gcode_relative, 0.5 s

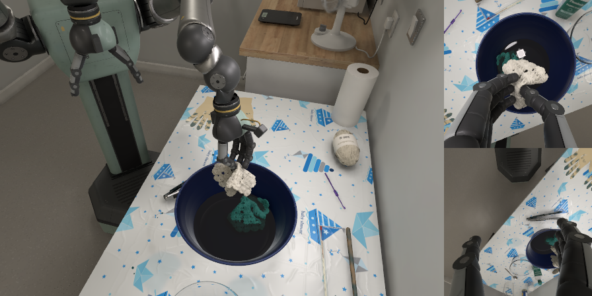R 478 -41 407, 0 0 -100, 0 100 0, 126, tips 0 -75 145, 23 74 147, 0 74 147, -23 74 147. L 739 173 249, 22 5 -97, 32 -95 2, 7, tips 0 11 146, 23 -8 146, 0 -14 148, -23 -9 146. Camera 1155 -107 805, -61 35 -71, 50 87 0

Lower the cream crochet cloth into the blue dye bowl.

T1 G91 G1 X0.0 Y-0.5 Z0.0
T2 G91 G1 X35.8 Y-67.5 Z-77.2 A0.9 B-1.2 C-4.7 S0.0
